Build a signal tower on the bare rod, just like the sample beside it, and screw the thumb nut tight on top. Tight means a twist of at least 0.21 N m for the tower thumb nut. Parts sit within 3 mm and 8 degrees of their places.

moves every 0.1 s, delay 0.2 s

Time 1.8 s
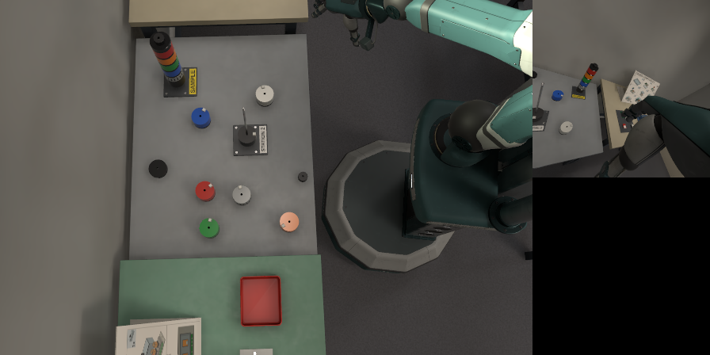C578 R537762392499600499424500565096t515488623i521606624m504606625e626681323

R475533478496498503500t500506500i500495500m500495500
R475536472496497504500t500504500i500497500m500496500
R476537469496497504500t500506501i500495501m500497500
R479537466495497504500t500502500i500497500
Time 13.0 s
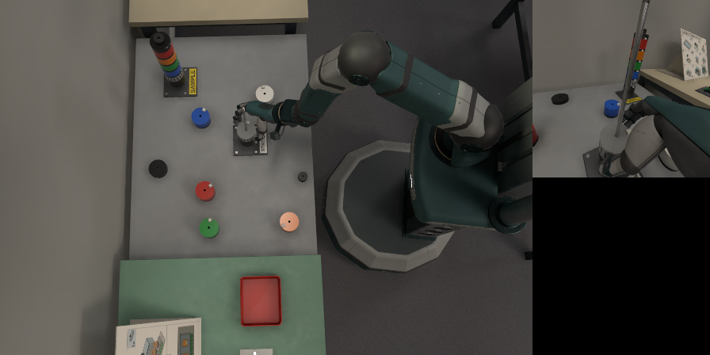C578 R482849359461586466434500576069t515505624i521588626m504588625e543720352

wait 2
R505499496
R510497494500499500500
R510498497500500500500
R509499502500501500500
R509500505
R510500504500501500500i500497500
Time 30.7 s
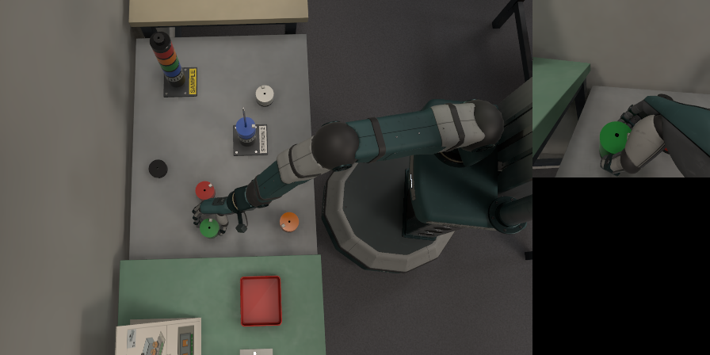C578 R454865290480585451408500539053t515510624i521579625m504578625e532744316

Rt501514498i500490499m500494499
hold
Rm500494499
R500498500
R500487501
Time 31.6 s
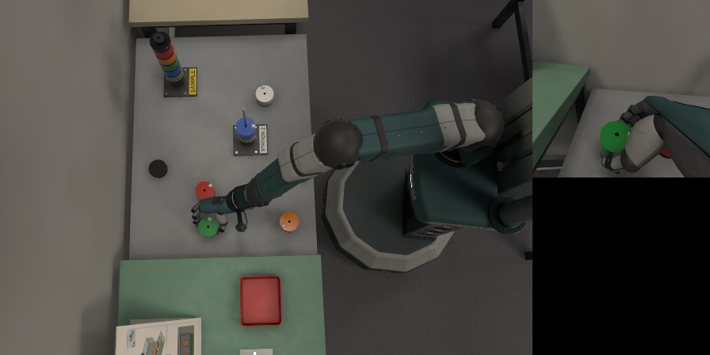C578 R454860290479585451408500539050t515513624i521578626m504578626e533740316

R512453525500504500500
R512455528500505500500
R513456529500505500500
R514457530500505499500
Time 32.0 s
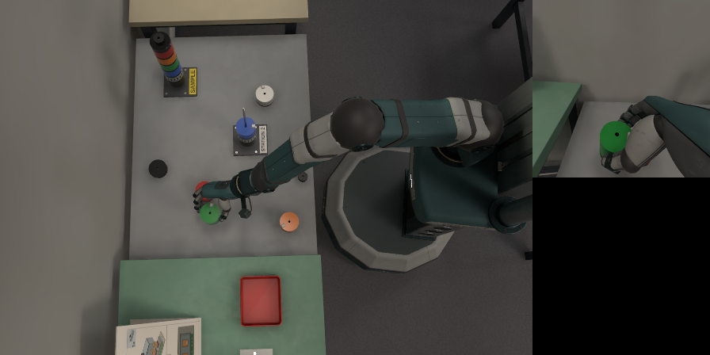C578 R458841299477585452410500543050t515513624i521578626m504578626e540722321

R514458531500505499500
R514459533500506500500
R514459534500506500500
R515460536500507499500
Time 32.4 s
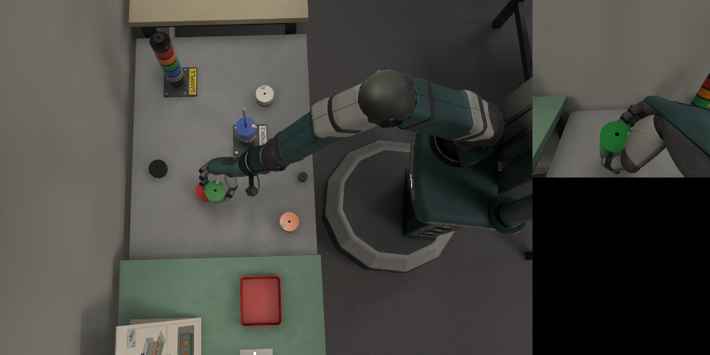C578 R463823311473585454413500550050t515513624i521578626m504578626e551706328

R515462537500507499500
R515463538500507500500
R516465540500508500500
R517468542500508500500
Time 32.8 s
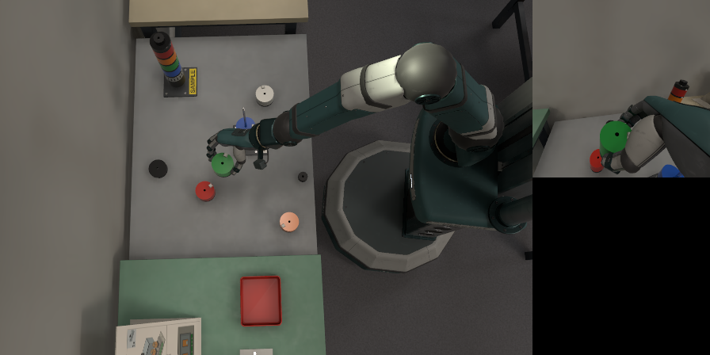C578 R469808324469584456418500557050t515513624i521578626m504578626e565694334

R517471544500509499500
R517478545500510499500
R517486545500510500500
R513498538501508500500
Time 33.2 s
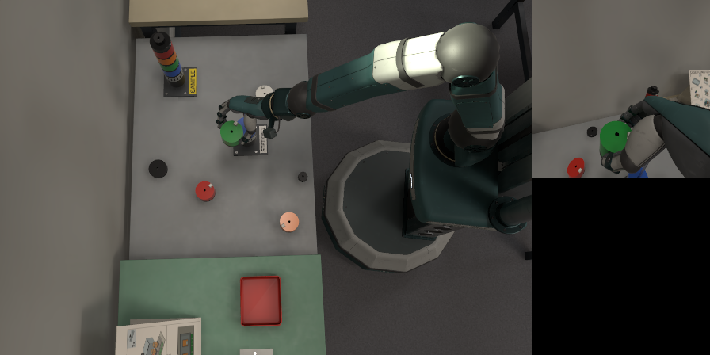C578 R475794340464584460425500567050t515513624i521578626m504578626e579687338

R509507528501506500500
R504508516
hold
hold
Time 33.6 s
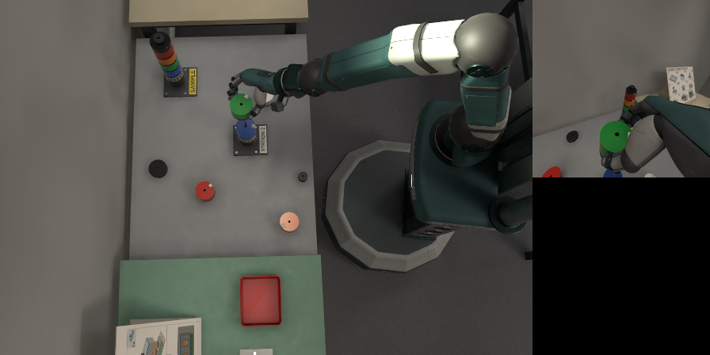C578 R482791357459584465435500576050t515513624i521578626m504578626e584685341

hold
hold
hold
R501506501
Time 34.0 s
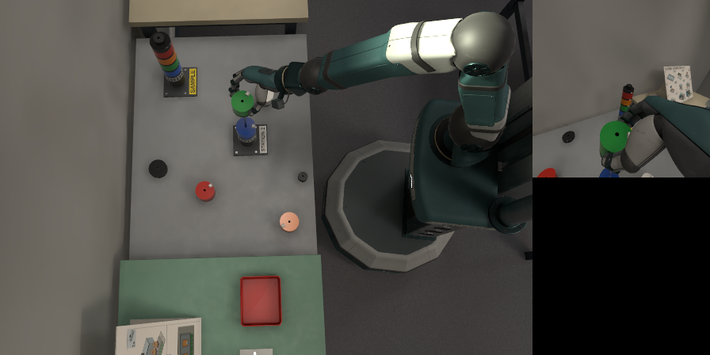C578 R482792359459585466436500576050t515513624i521578626m504578626e583686341

R501511501
R500513500
R500511500
R500511500
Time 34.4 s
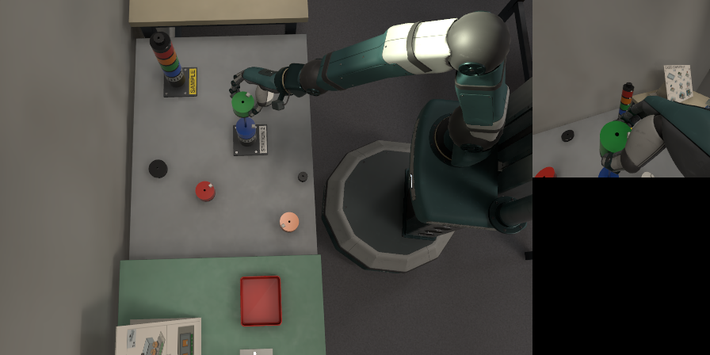C578 R482795359459585466436500577050t515513624i521578626m504578626e582686342

R500514500
R500522500
R500531500
R500538501
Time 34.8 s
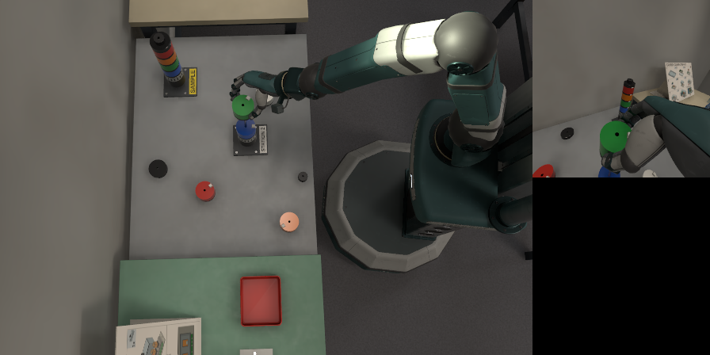C578 R482800359459585466436500576050t515513624i521578626m504578626e578688343

R500542501
R500542500
R501540500
R501533500
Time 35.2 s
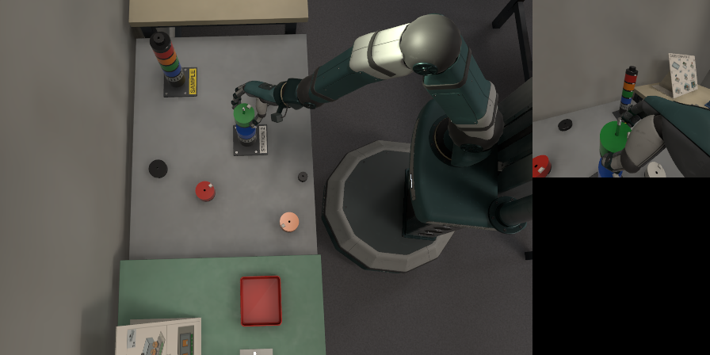C578 R482817359459585466436500576050t515513624i521578626m504578626e566695346

R500525501t501511499i499493499m500496499
R500512501t500504500i500498500m500499500
R501504501t500499500i500501500m500501500
R501500500t500497500i500503500m500503500
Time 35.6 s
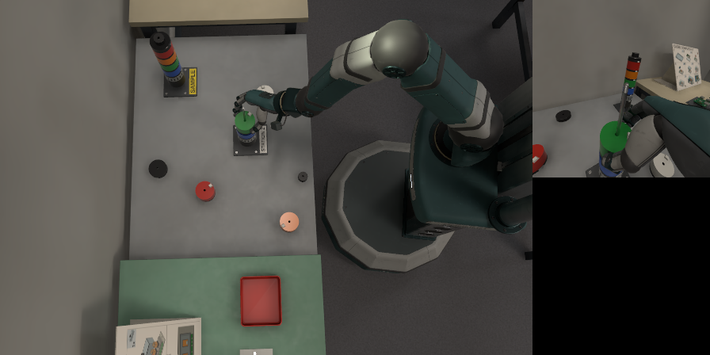C578 R482829359459585466436500576050t515513624i521578626m504578626e556704349

Rt500495500i500505500m500505500
Rt500491500i500511500m500510500
Rt500494500i500508500m500508500
Rt500498500m500505500
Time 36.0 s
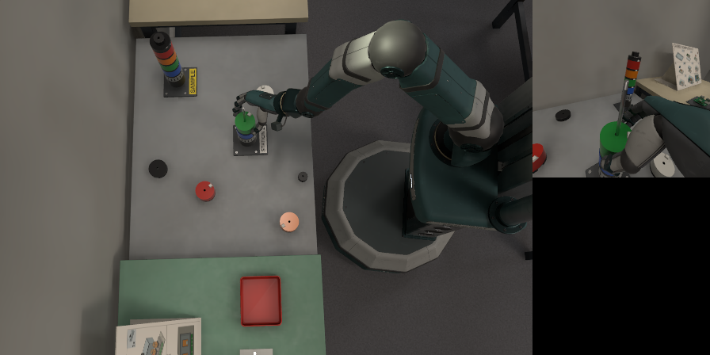C578 R482829359459585466436500577058t515509624i521582626m504582626e555705349

hold
hold
R505498497i500499500
R509497495
R511497498
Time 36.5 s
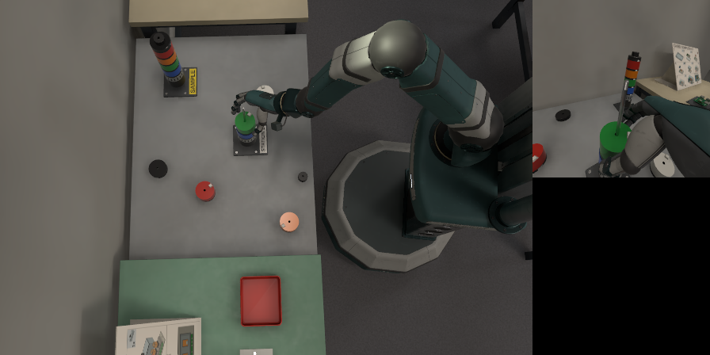C578 R482829359459585466436500577069t515505625i521589626m504589626e555705349

R510499503500501499500
R509501505500502499500
R509502503
R509503501500501500500
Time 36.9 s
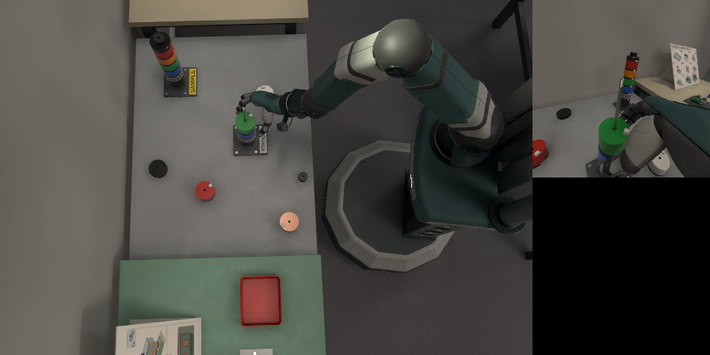C578 R486829359459585466436500577069t515505625i521590626m504589626e557703349

R509503500
R509503499i500497500
R509503498
R509502497
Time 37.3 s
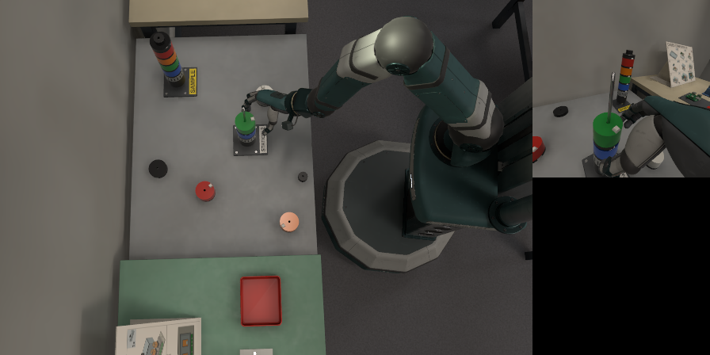C578 R490829360459585467437500578069t515505625i521590626m504589626e557703349

R509502497500500500500
R508502502500501500500i500497500
R507501507500502500500
R504500507500502500500i500499500
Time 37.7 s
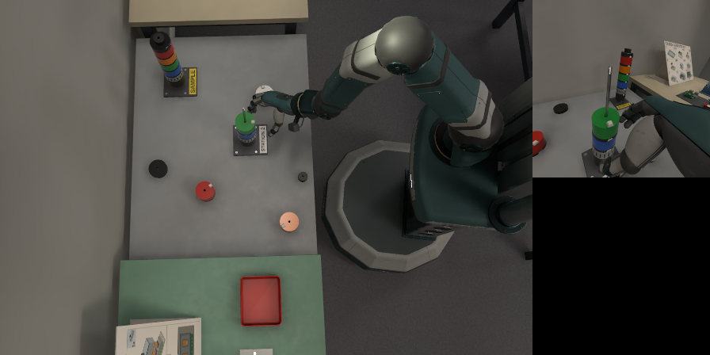C578 R494830359459585467437500578069t515505625i521589625m504589626e557702350

Ri500501500
hold
hold
R511503496t500496500i500505500m500504500
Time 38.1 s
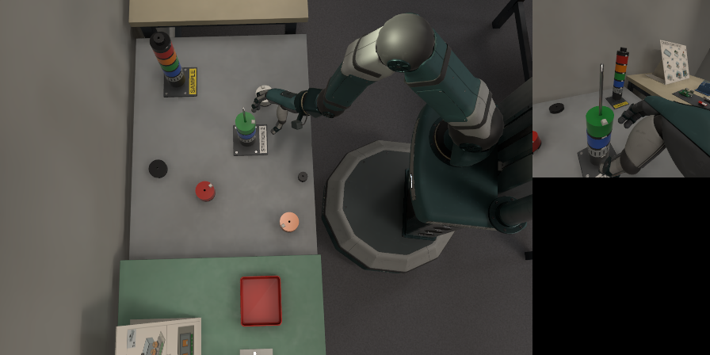C578 R495831361458585468439500579068t515505625i521587625m504589626e558702351

R522507491500499500500
R528513480501497499500
R527517470501494499500
R521518461501490499500
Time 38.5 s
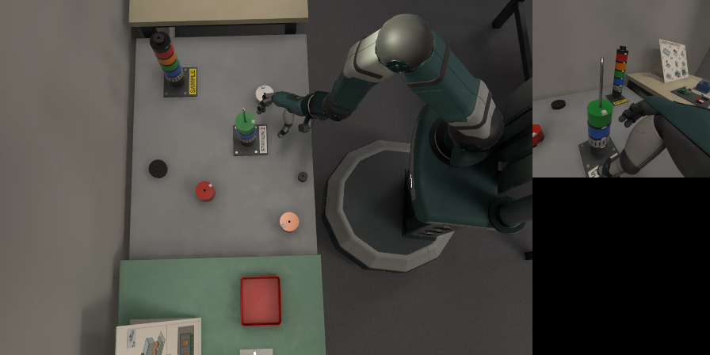C578 R501833359458585468438500579075t515502625i521592625m504592626e557703351

R513516454501488499500
R508514450500486499500
R506512449500486499500
R504511449500485499500
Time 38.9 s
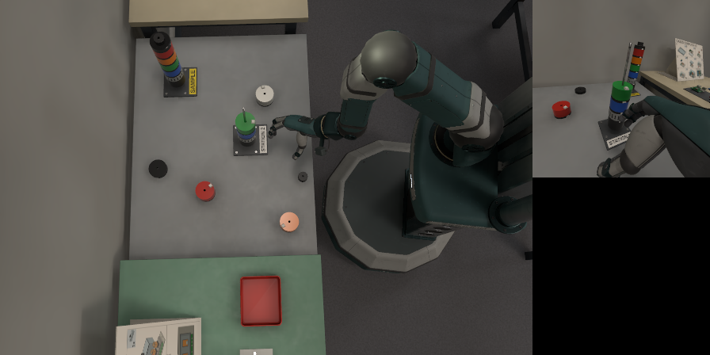C578 R509840342465586463427500569076t515502625i521592625m504593626e551707345

R504510448500485500500
R505511448500485500500
R505512449500485500500
R505516451501486499500
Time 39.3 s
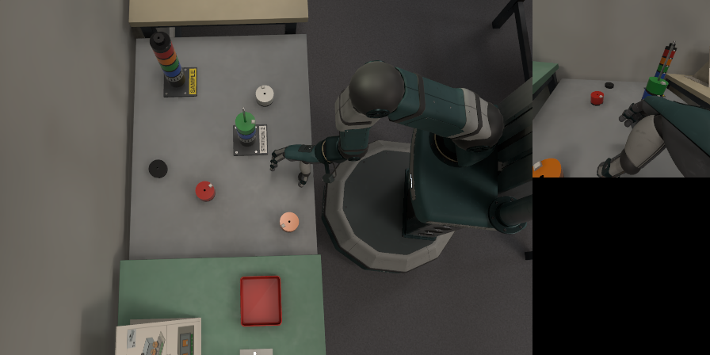C578 R512844321474587457415500552076t515502625i521592625m504593626e546712333

R504518456501487499500
R503518466500490500500
R502516478500494500500
R500510488500497500500
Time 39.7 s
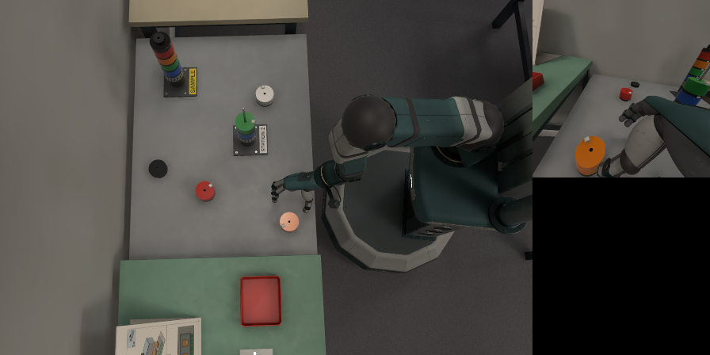C578 R514851303483588455406500535076t515502625i521592625m504593626e543718319

hold
R500500499
hold
R500501499
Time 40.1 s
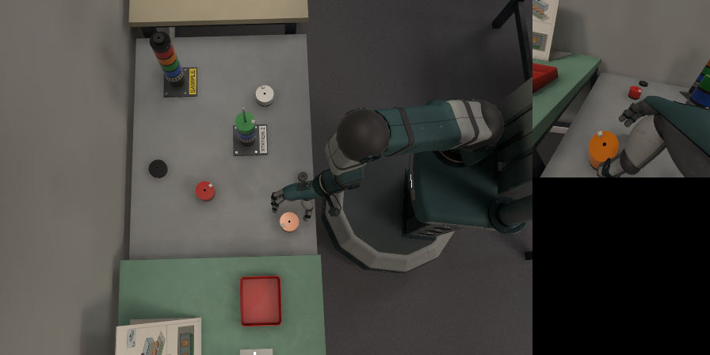C578 R514855299485588454405500531076t515502625i521592625m504593626e541723315

R499507497500499500500
R498513494
R498517492500498500500
R498518492500498500500t500504500i500495500m500495500
R499517493
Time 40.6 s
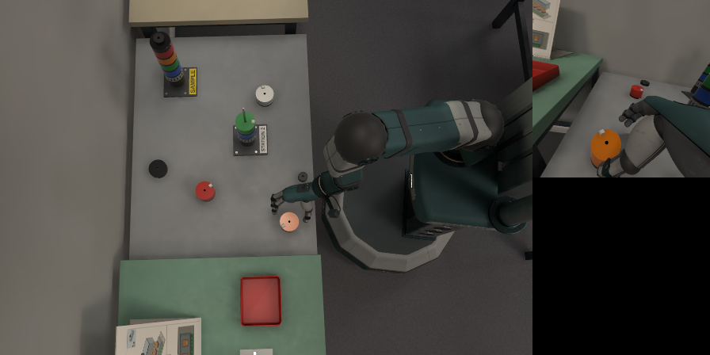C578 R514858297486587454405500530076t515502625i521592625m504593626e540726313

R499514494500499500500t500504500i500495500
R499508496500499500500t500504500i500495500m500495500
Rt500504500i500495500m500495500
Rt500504500i500495500m500495500
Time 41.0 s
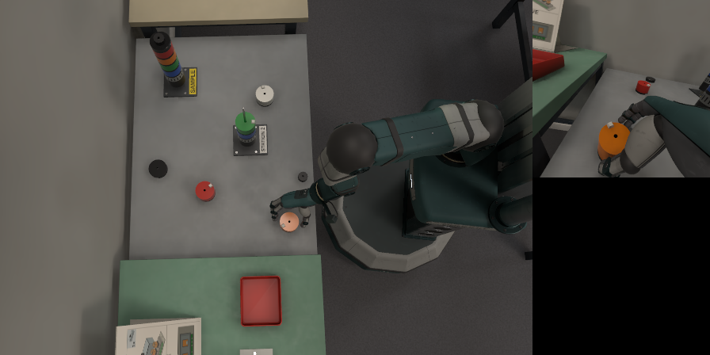C578 R513865294487587453404500527068t515505625i521587625m504588626e537733311

Rt500504500i500495500m500495500
Rt500504500i500495500m500495500
Rt500504500i500495500m500494500
Rt500504500i500495500m500494500
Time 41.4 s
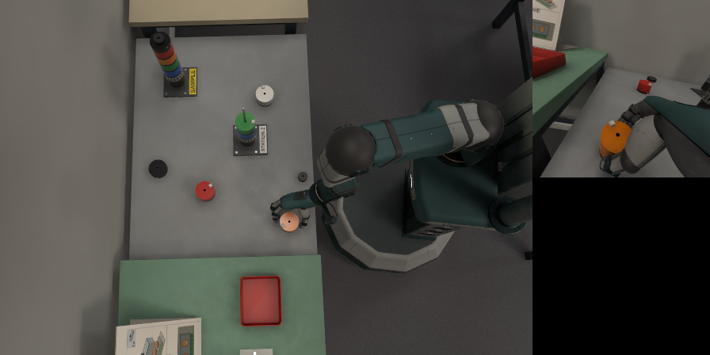C578 R513865294487587453404500527058t515509625i521582625m504582626e537733310

Rt500499500i500500499m500498500
Rt500505500i500498500m500499499
Rt500511499i500495499m500498499
Rt501515498i500492499m500496498
hold
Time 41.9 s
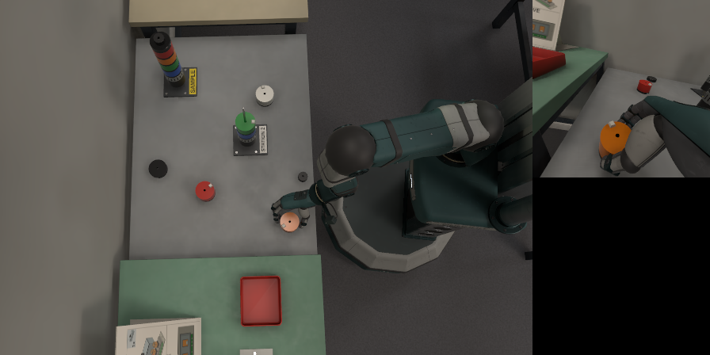C578 R513865294487587453404500527052t515511625i521578625m504578626e537733310

Rt501514499i500490499m500494499
hold
R500498500
R500487501t501514498
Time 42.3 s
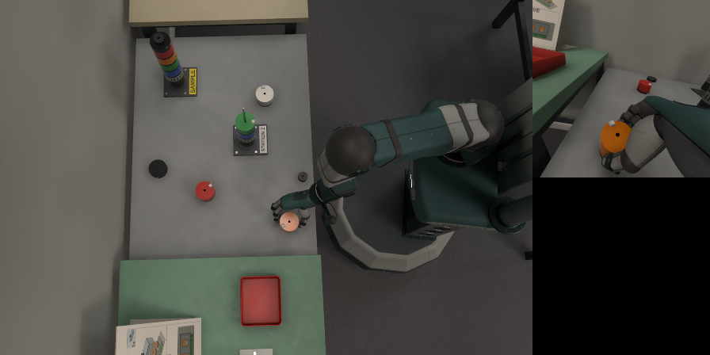C578 R513865294487587453404500527050t515513624i521577625m504578625e537733310

R499474502
R498461507500502500500
R497453513500504500500
R495450518500505500500
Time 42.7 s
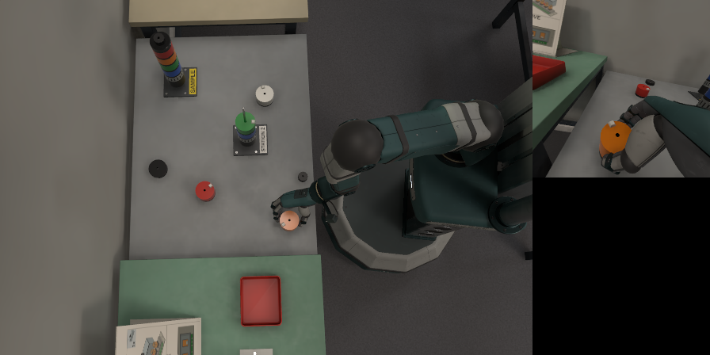C578 R513858294487588454404500527050t515512624i522577625m504577625e539728311

R492451522500506500500
R490454525500507500500
R488455527500508500500
R486456529500508500500
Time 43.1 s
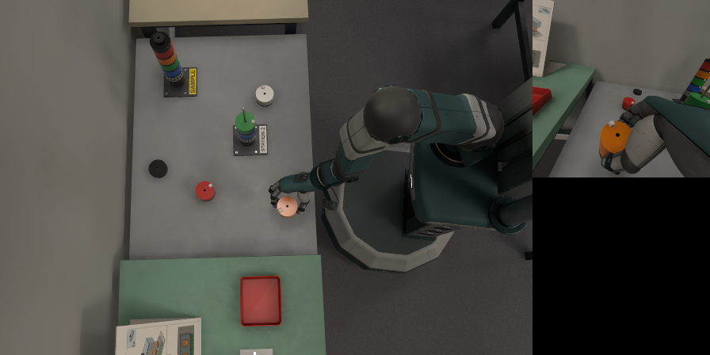C578 R510838302483587455406500535050t515512624i522577625m504577625e551708319

R485457530500508500500
R485459532500509500500
R484460534500509500500
R483461535501509500500
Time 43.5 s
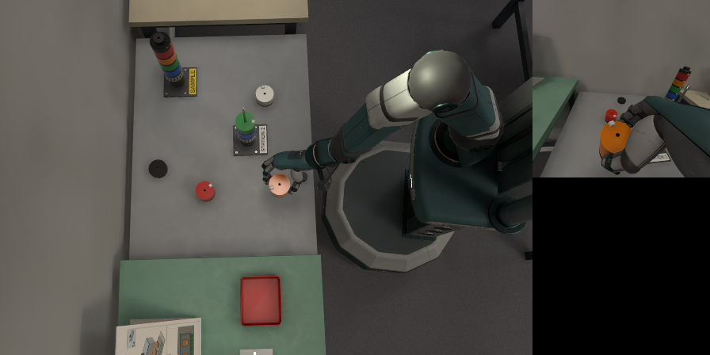C578 R504819314478587457411500546050t515512624i522577625m504577625e568693328

R482462536501508500500
R482465538501509500500
R481467540500509500500
R480469542500509500500
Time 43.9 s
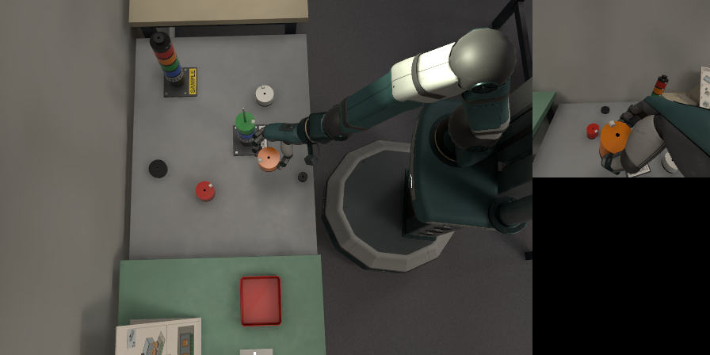C578 R498805326473587459417500555050t515512624i522577625m504577625e583685334

R479473543500509500500
R479480545500509500500
R480488545500509500500
R484499538501507500500
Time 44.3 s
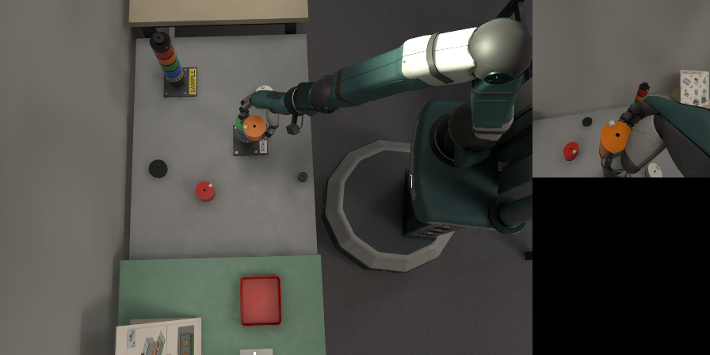C578 R489792343468587463425500566050t515512624i522577625m504577625e589683337

R489507527501505500500
R495507515
hold
hold
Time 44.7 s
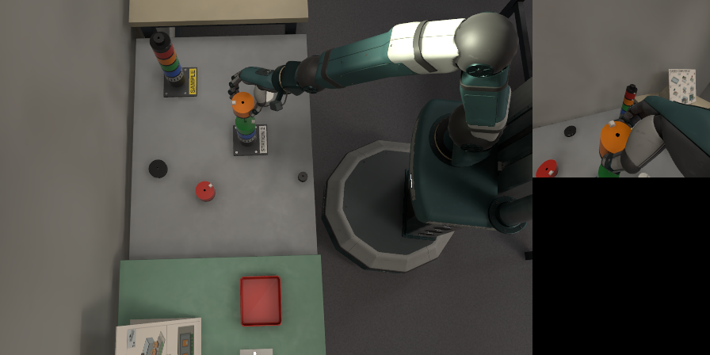C578 R482791358465588467432501573050t515512624i522577625m504577625e584685341

hold
R500506501
R500512500
R500513500
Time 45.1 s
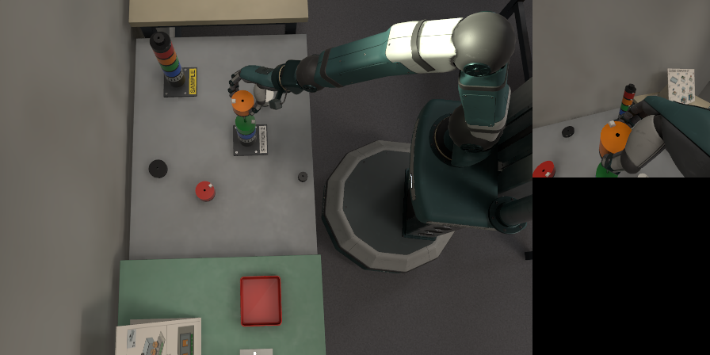C578 R482792359465588467432500574050t515512624i522577625m504577625e583686341

R501511500
R501510500
R501513500
R500521500
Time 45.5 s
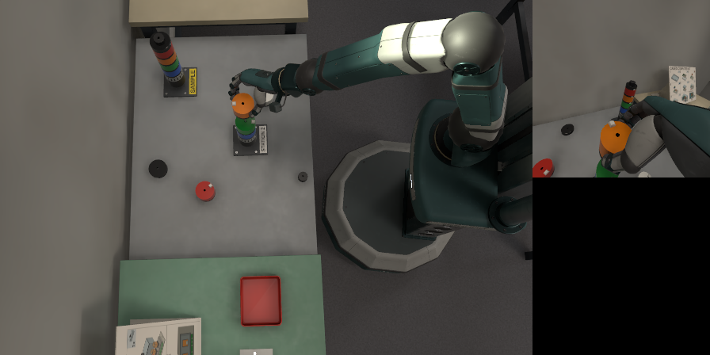C578 R482796359465588467432500574050t515512624i522577625m504577625e580687342

R500530500
R500536500
R500538500
R500532500
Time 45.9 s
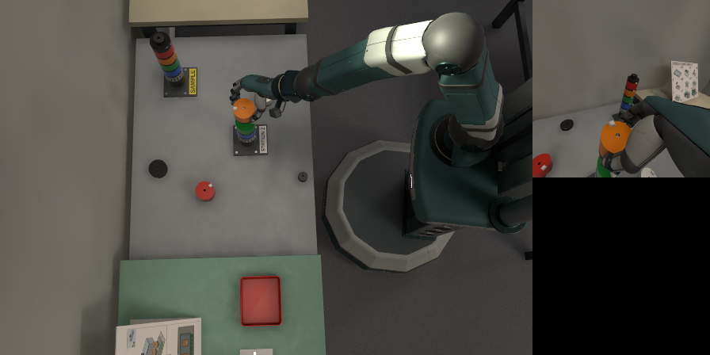C578 R482807359465588467432500574050t515513624i522577625m504577625e574690344

R500523500t501511499i499493499m501496499
R501512500t500504500i500498500m500499500
Rt500499500i500501500m500501500
Rt500497500i500503500m500503500
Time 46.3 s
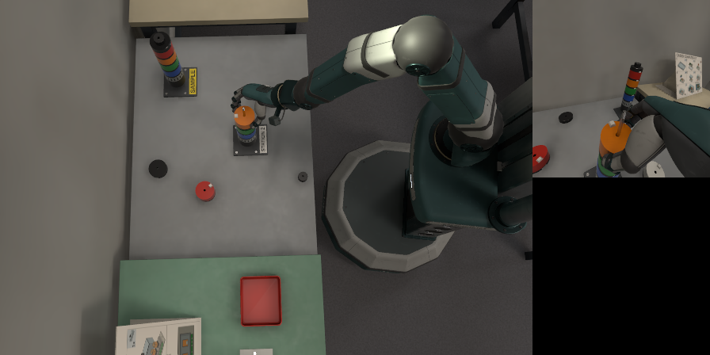C578 R482819359465588467432500573050t515512624i521577625m504577625e564697346

Rt500495500i500505500m500505500
Rt500491500i500511500m500511500
Rt500495500i500509500m500508500
Ri500505500
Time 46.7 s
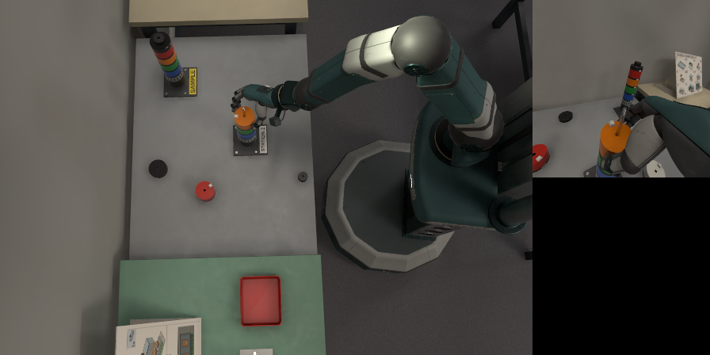C578 R482819359465588467432500574058t515509624i522582626m504582626e563697347

hold
Rt500501500
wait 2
R498498504500501500500
R497495507
R501496510500502500500
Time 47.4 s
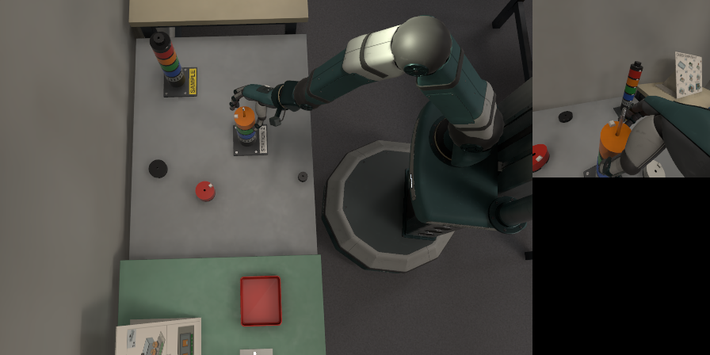C578 R482819359465588467432500574068t515505624i522589626m504588626e563697347

R506498511500503500500
R507500513500503501500
R505500515500503500500
R502500516500503500500
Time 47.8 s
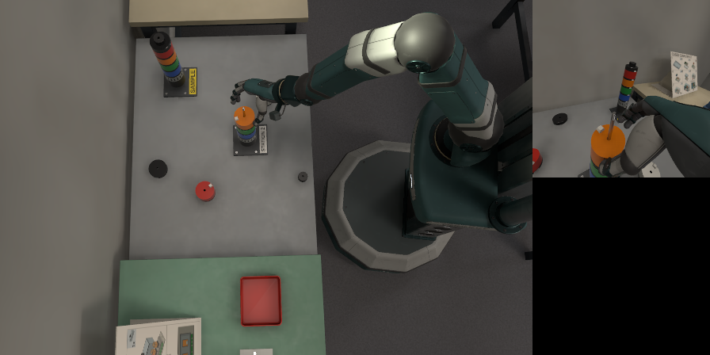C578 R483818363463587468435500576069t515504624i522589626m504588626e564697348

R500500516500503500500
R497500515500503500500
R494500515500503500500t502502501
R492500513
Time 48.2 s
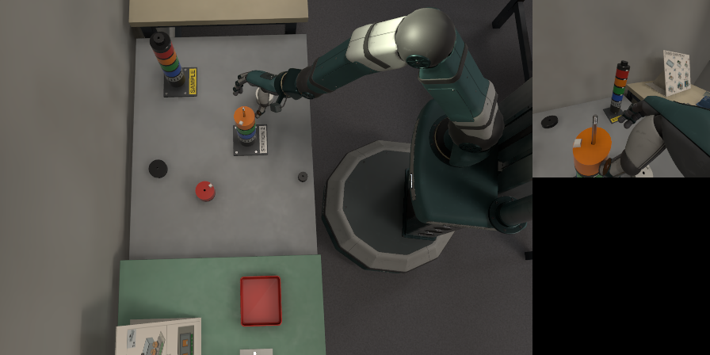C578 R484818369462587470438500579070t514504624i522589626m504588626e565697350

R490500511t503503501
R490501508500501500500t504503500
R489503506t506503500
R490504504t507501500
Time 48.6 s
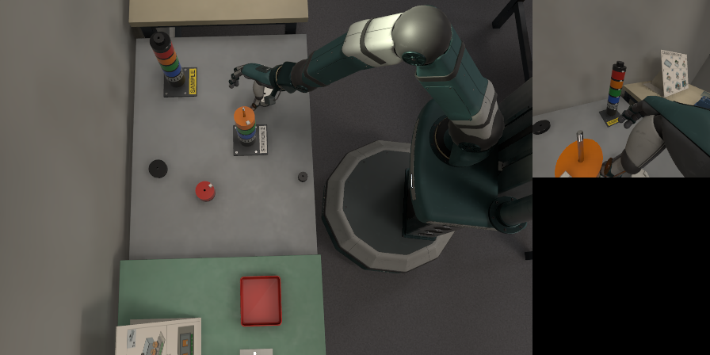C578 R480818374461588471440500580069t511505625i522589626m504588626e563698352

R490504502t506498500
R490503501500500500500t506497500
R490503499500499500500t505495500
R491503497t504494500
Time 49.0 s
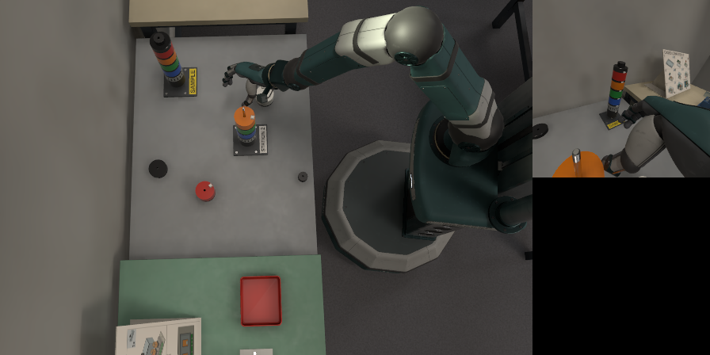C578 R476819375461587471440500580063t515510624i522589626m504588626e561700353

R492504496500499500500t502493500
R492504494500498500500t502492500
R491504495t503491499
R488504504500500500500t505490499
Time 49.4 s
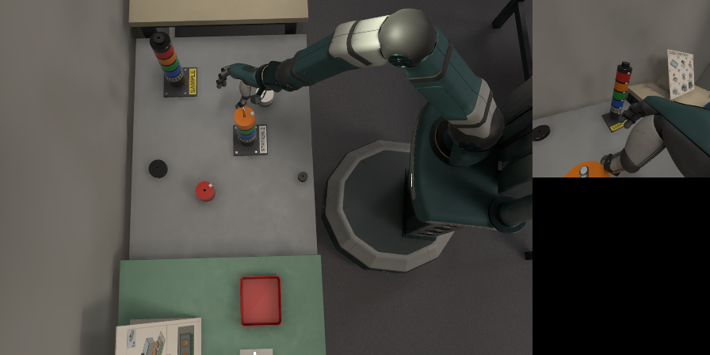C578 R472820374462587470439500579064t515510625i522589626m504588626e559702353

R485506514500502500500t508488499
R489503516t504491499
Rt499500500
Rt496504501
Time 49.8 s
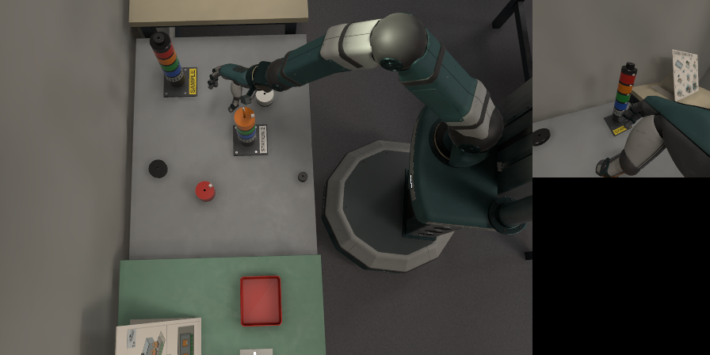C578 R466821375462588470439501579072t519501624i522589626m504588626e556705353

Rt496505501
R499499500t498500501i500504500m500504500
R490496495500498500500t499498500
R479492485501495500500
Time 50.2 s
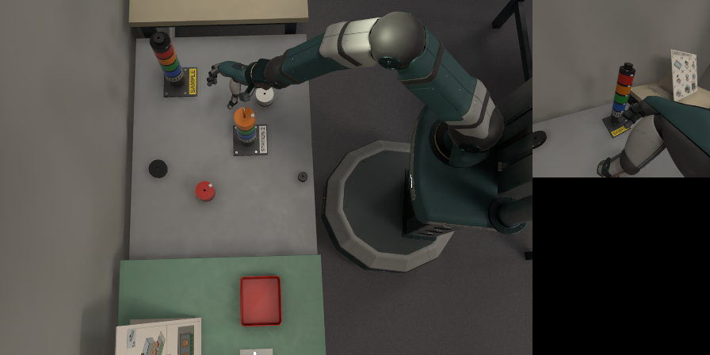C578 R465821377462587470439500579070t516504624i522589626m504588626e555706354

R472491470501492499500
R472492460501490499500
R477496452502489499500
R483502448502488499500
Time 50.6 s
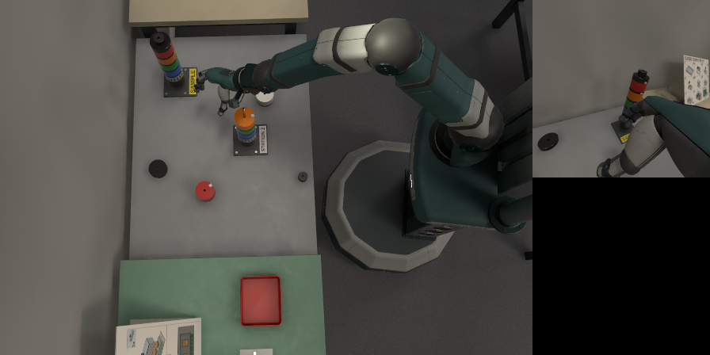C578 R457818368465588468433500574076t515501624i522592626m504592626e553707351

R490511447501489499500
R496519448501490499500
R500528452501490499500
R502534457501491499500
